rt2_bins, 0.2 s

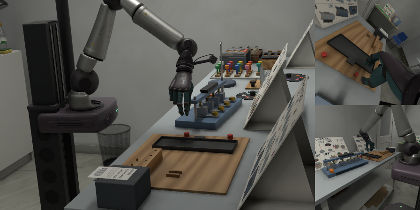R 482 -136 108, 0 -3 -100, -11 -99 3, 40, tips 15 19 124, 24 74 125, 6 75 125, -10 40 66, -21 39 60. Base. Camera 717 -1793 568, -19 95 -25, 98 18 -6

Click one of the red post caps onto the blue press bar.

0 128 127 104 128 128 128 147 128 128 128 128 128 128 128 128 128 128 128 128 128 128 128 128 128 128
